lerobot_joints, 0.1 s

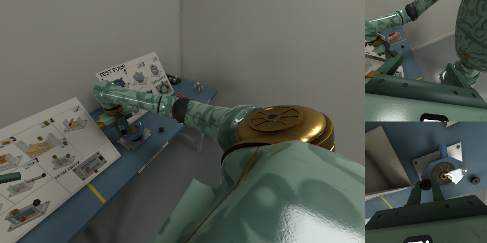R joints 63 29 -49 71 100 -126 -100, 567 -258 85, 0 0 -100, -12 -99 0, 25. L joints 54 37 -38 111 -95 95 -98, 382 54 278, -29 -84 -46, -81 47 -35, 110. Torso joints 371. Base. Camera 102 -67 553, 42 -59 -69, -82 -58 0
{"right_j1.pos": 63.1, "right_j2.pos": 29.0, "right_j3.pos": -49.0, "right_j4.pos": 71.2, "right_j5.pos": 99.9, "right_j6.pos": -125.8, "right_j7.pos": -100.4, "right_grip.pos": 23, "left_j1.pos": 54.5, "left_j2.pos": 36.5, "left_j3.pos": -38.3, "left_j4.pos": 111.3, "left_j5.pos": -95.4, "left_j6.pos": 95.2, "left_j7.pos": -98.3, "left_grip.pos": 100, "t1.pos": 371.2, "forward.pos": 0.0, "left.pos": 0.0, "turn_left.pos": 0.0}

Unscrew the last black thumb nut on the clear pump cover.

{"right_j1.pos": 62.8, "right_j2.pos": 29.4, "right_j3.pos": -48.7, "right_j4.pos": 71.7, "right_j5.pos": 99.7, "right_j6.pos": -125.4, "right_j7.pos": -100.7, "right_grip.pos": 37, "left_j1.pos": 54.5, "left_j2.pos": 36.5, "left_j3.pos": -38.3, "left_j4.pos": 111.3, "left_j5.pos": -95.4, "left_j6.pos": 95.2, "left_j7.pos": -98.3, "left_grip.pos": 100, "t1.pos": 371.2, "forward.pos": 0.1, "left.pos": 0.1, "turn_left.pos": 0.0}
